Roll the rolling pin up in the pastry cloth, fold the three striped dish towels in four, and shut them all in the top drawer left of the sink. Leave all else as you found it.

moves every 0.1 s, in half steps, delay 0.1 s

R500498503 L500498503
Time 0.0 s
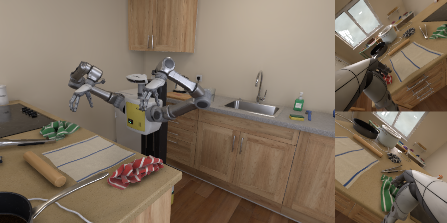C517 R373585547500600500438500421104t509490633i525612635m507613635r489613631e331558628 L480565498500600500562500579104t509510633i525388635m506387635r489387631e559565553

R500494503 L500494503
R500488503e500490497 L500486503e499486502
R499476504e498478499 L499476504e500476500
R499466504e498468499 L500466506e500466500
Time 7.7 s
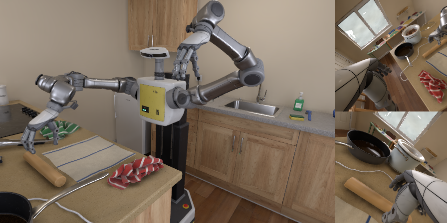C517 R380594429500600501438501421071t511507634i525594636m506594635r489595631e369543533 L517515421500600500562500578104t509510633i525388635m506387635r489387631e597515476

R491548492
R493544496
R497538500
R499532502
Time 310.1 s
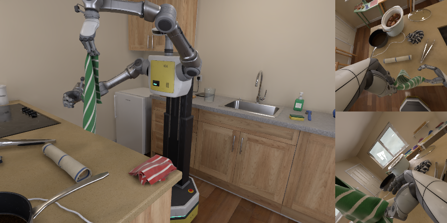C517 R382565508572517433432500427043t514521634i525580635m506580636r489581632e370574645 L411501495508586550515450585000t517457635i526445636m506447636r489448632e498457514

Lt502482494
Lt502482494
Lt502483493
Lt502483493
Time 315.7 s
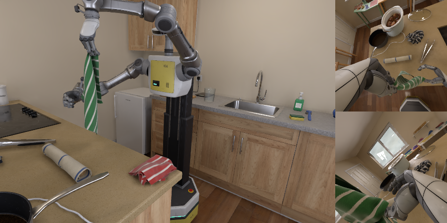C517 R382565508572517433432500427043t514521634i525580635m506580636r489581632e370574645 L411501495508586550515450585000t517457635i526445636m506447636r489448632e498457514

Lt502482494
Lt502482494
Lt502483493
Lt502483493
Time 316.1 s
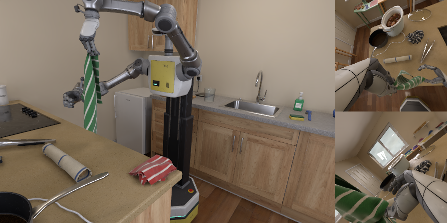C517 R382565508572517433432500427043t514521634i525580635m506580636r489581632e370574645 L411501495508586550515450585000t517456635i526445636m506447636r489448632e498457514

Lt502483494
Lt502482494
Lt502482494
Lt502482494
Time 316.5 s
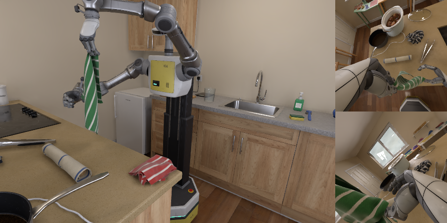C517 R382565508572517433432500427043t514521634i525580635m506580636r489581632e370574645 L411501495508586550515450585000t517457635i526446636m506448636r489448632e498457514

Lt502482494
Lt502482494
Lt502482494
Lt502482494
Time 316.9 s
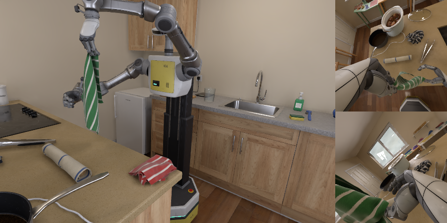C517 R382565508572517433432500427043t514521634i525580635m506580636r489581632e370574645 L411501495508586550515450585000t517457635i526445636m506447636r489448632e498457514

Lt502482494
Lt502482494
Lt502482494
Lt502482493
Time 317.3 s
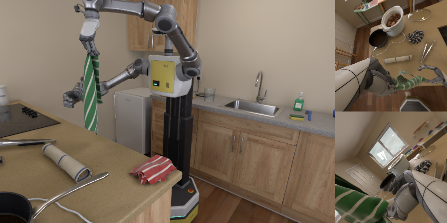C517 R382565508572517433432500427043t514521634i525580635m506580636r489581632e370574645 L411501495508586550515450585000t517457635i526445636m506447636r489448632e498457514

Lt502483493
Lt502483493
Lt502482494
Lt502482494
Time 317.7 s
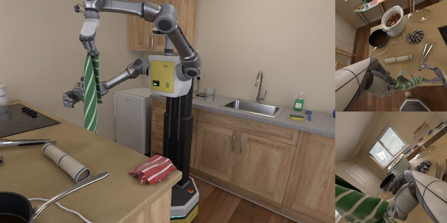C517 R382565508572517433432500427043t514521634i525580635m506580636r489581632e370574645 L411501495508586550515450585000t517457635i526446636m506448636r489448632e498457514

Lt502482494
Lt502482494
Lt502482494
Lt502482494
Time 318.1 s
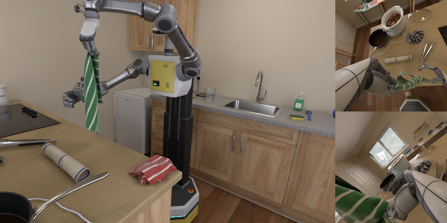C517 R382565508572517433432500427043t514521634i525580635m506580636r489581632e370574645 L411501495508586550515450585000t517457635i526446636m506448636r489448632e498457514

Lt502482494
Lt502482494
Lt502482494
Lt502482494
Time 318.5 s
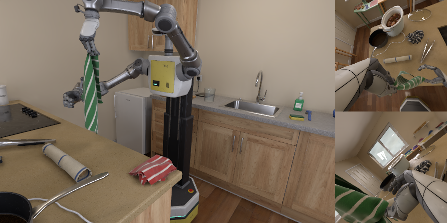C517 R382565508572517433432500427043t514521634i525580635m506580636r489581632e370574645 L411501495508586550515450585000t517457635i526445636m506447636r489448632e498457514

Lt502482494
Lt502482494
Lt502483493
R495498509t499497500i500503500m500503500r500503500 Lt502483493
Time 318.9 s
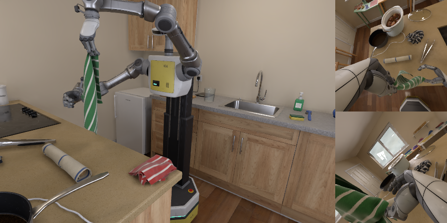C517 R382565508572517433432500427043t514521634i525580635m506580636r489581632e370574645 L411501495508586550515450585000t517456635i526445636m506447636r489448632e498457514

R479498521t499493500i500507500m500507500r500507500 Lt502483494
R470498529t498491500i500510500m500509500r500510500 Lt502482494
R473500525t498490500i500511500m500510500r500511500 Lt502482494
R483498517t498489500i500510500m500510500r500510500 Lt502482494
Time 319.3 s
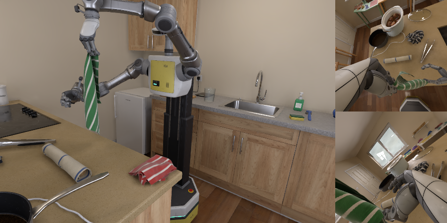C517 R377565512572517433432500427059t513514634i525589635m506588636r489589632e371575648 L411501495508586550515450585000t517457635i526446636m506448636r489448632e498457514

R493494505t498489500i500510500m500511500r500510499 Lt502482494
R498490496t498489500i500510500m500511500r500510499 Lt502482494
R499484492i500507500r500508500 Lt502482494
R498478487i500504500r500504500 Lt502482494
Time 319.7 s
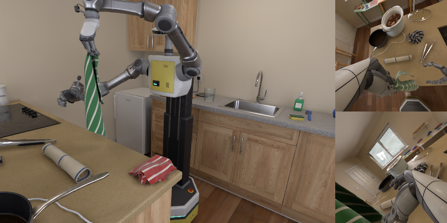C517 R375564513572517433432500427087t510500634i525602636m506602636r489603631e371575648 L411501495508586550515450585000t517457635i526445636m506447636r489448632e498457514

R497472482 Lt502482494
R497468476 Lt502482494
R496462470 Lt502482494
R499458465e483464459 Lt502483493
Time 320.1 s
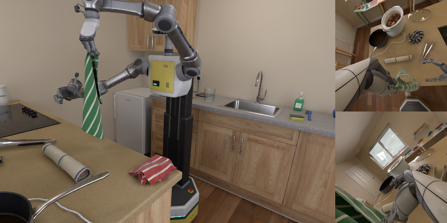C517 R374558508572517433432500427091t510498634i525605635m506604636r489605631e369572644 L411501495508586549515450585000t517457635i526445636m506447636r489448632e498457514

R504454459e484460454 Lt502483493
R503462466 Lt502483494
R503480484 Lt502482494
Lt502482494
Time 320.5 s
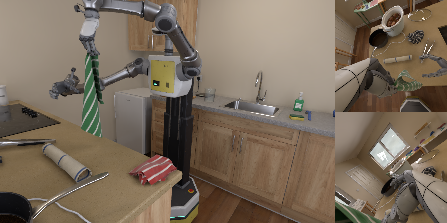C517 R373550501572517433432500427091t510498634i525605635m506604636r489605631e366564636 L411501495508586550515450585000t517457635i526446636m506448636r489448632e498457514

R503496503 Lt502482494
Lt502482494
Lt502482494
Lt502482494
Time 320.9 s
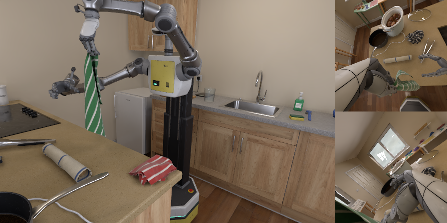C517 R373550501572517433432500427091t510498634i525605635m506604636r489605631e366564636 L411501495509586549515450585000t517457635i526446636m506447636r489448632e498457514

Lt502482494
Lt502482494
Lt502482494
Lt502482494
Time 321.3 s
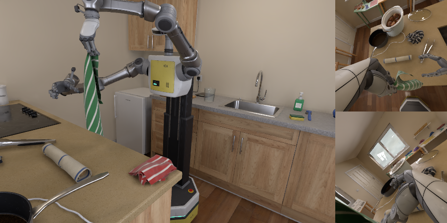C517 R373550501572517433432500427091t510498634i525605635m506604636r489605631e366564636 L411501495508586550514450585000t517457635i526445636m506447636r489448632e498457514

Lt502482493
Lt502483493
Lt502483493
Lt502482494
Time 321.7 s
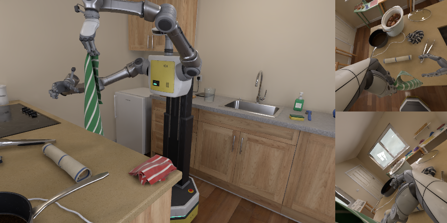C517 R373550501572517433432500427091t510498634i525605635m506604636r489605631e366564636 L411501495508586550515450585000t517457635i526446636m506448636r489448632e498457514

Lt502482494
Lt502482494
Lt502482494
Lt502482494
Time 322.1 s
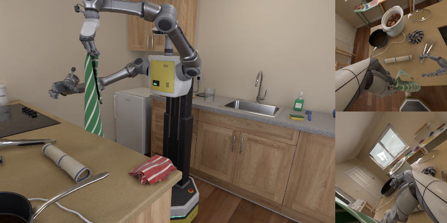C517 R373550501572517433432500427091t510498634i525605635m506604636r489605631e366564636 L411501495508586550515450585000t517457635i526446636m506448636r489448632e498457514

Lt502482494
Lt502482494
Lt502482494
Lt502482494
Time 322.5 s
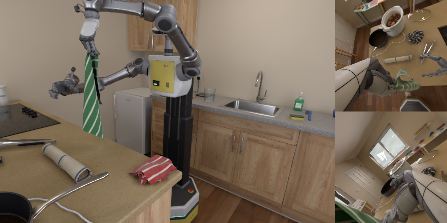C517 R373550501572517433432500427091t510498634i525605635m506604636r489605631e366564636 L411501495508586550515450585000t517457635i526446636m506447636r489448632e498457514

Lt502482494
Lt502482494
Lt502482494
Lt502482493
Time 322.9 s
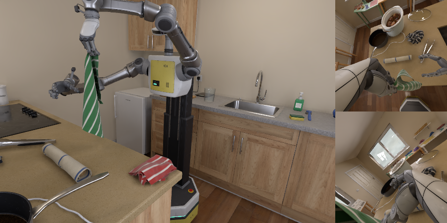C517 R373550501572517433432500427091t510498634i525605635m506604636r489605631e366564636 L411501495508586550515450585000t517457635i526445636m506447636r489448632e498457514

Lt502483493
Lt502483493
Lt502482494
Lt502482494
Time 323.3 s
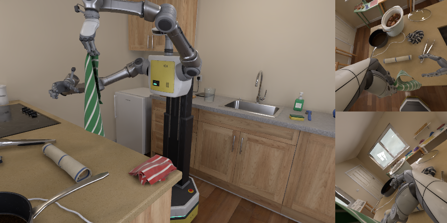C517 R373550501572517433432500427091t510498634i525605635m506604636r489605631e366564636 L411501495508586550515450585000t517457635i526446636m506448636r489448632e498457514

Lt502482494
Lt502482494
Lt502482494
Lt502482494
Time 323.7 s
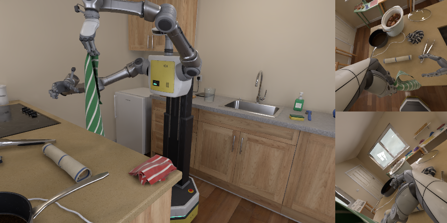C517 R373550501572517433432500427091t510498634i525605635m506604636r489605631e366564636 L411501495508586550515450585000t517457635i526446636m506448636r489448632e498457514

Lt502482494
Lt502482494
Lt502482494
Lt502482494
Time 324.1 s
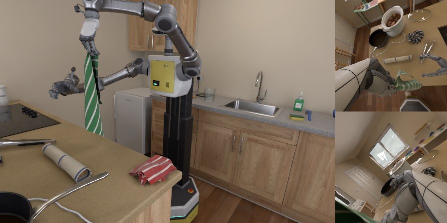C517 R373550501572517433432500427091t510498634i525605635m506604636r489605631e366564636 L411501495508586550515450585000t517457635i526445636m506447636r489448632e498457514

Lt502482494
Lt502482494
Lt502482493
Lt502483493
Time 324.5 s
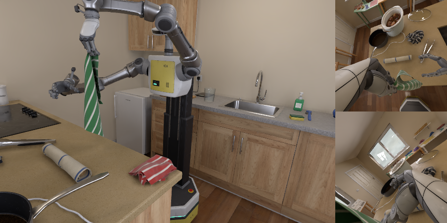C517 R373550501572517433432500427091t510498634i525605635m506604636r489605631e366564636 L411501495508586550515450585000t517456635i526445636m506447636r489448632e498457514

Lt502483493
Lt502482494
Lt502482494
Lt502482494
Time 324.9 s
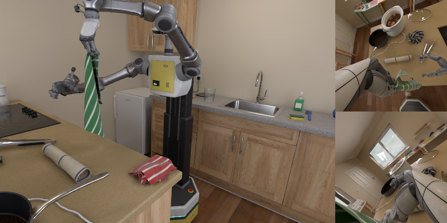C517 R373550501572517433432500427091t510498634i525605635m506604636r489605631e366564636 L411501495508586550515450585000t517457635i526446636m506448636r489448632e498457514

Lt502482494
Lt502482494
Lt502482494
Lt502482494
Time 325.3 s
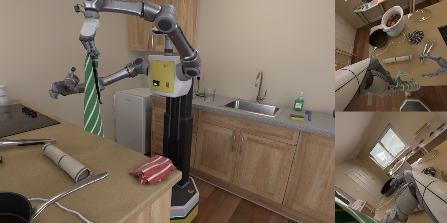C517 R373550501572517433432500427091t510498634i525605635m506604636r489605631e366564636 L411501495508586550515450585000t517457635i526446636m506447636r489448632e498457514

Lt502482494
Lt502482494
Lt502482494
Lt502482494
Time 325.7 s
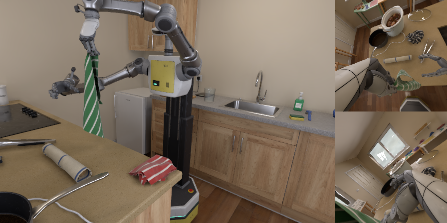C517 R373550501572517433432500427091t510498634i525605635m506604636r489605631e366564636 L411501495508586550515450585000t517457635i526445636m506447636r489448632e498457514

Lt502482493
R514490499 Lt502483493
R530478496 Lt502483493
R541470493 Lt502482494
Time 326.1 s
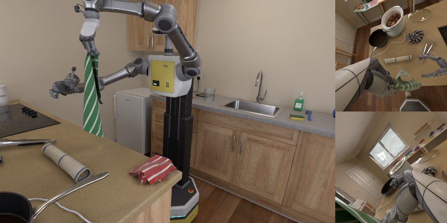C517 R375549500572517433432500427091t510498634i525605635m506604636r489605631e365563636 L411501495509586550514450585000t517457635i526446636m506448636r489448632e498457514

R543472493 Lt502482494
R539478489 Lt502482494
R536486483 Lt502482494
R534492482 Lt502482494
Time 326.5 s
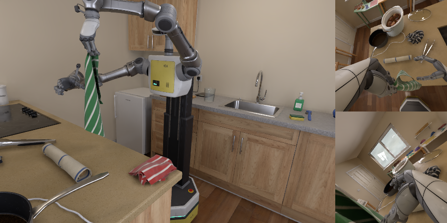C517 R382544498572517433432500427091t510498634i525605635m506604636r489605631e363556635 L411501495508586550515450585000t517457635i526446636m506448636r489448632e498457514

R535496478 Lt502482494
R535498478 Lt502482494
R535498478 Lt502482494
R531498479 Lt502482494
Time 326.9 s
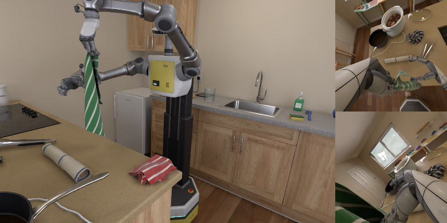C517 R389544493572517433432500427091t510498634i525605635m506604636r489605631e362552631 L411501495509586550514450585000t517457635i526446636m506447636r489448632e498457514

R524500484 Lt502482494
R518502489 L504498501500498500500t502482494
R511504496502502501500 L504498501500496500500t502482494
R506510500 L504498501500492500500t502482493
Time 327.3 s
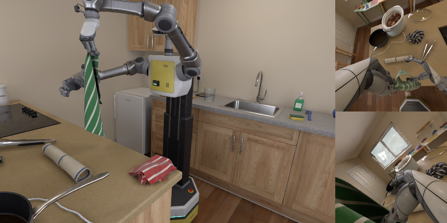C517 R393545490572517433432500427091t510498634i525605635m506604636r489605631e361549627 L411501495508586550514450585000t517457635i526445636m506447636r489448632e498457514

R503520500500504500500 L506498502500490500500t502483493
R501532498500504500500 L506500502500488500500t502483493
R501538498500504500500 L506500500500488500500t502482494
R500542500500504500500 L506498500500488500500t502482494
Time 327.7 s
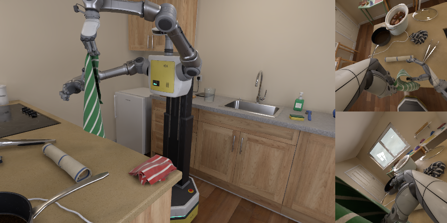C517 R392551489570518431430500428091t510498634i525605635m506604636r489605631e361549627 L411501495504586550507450586000t517457635i526446636m506448636r489448632e498456515

R500540500500504500500 L506498500500488500500t502482494
R500538500500504500500 L506498502499488502500t502482494
R503534500 L506498502499488502500t502482494
R503534500 L507498501500488500500t502482494
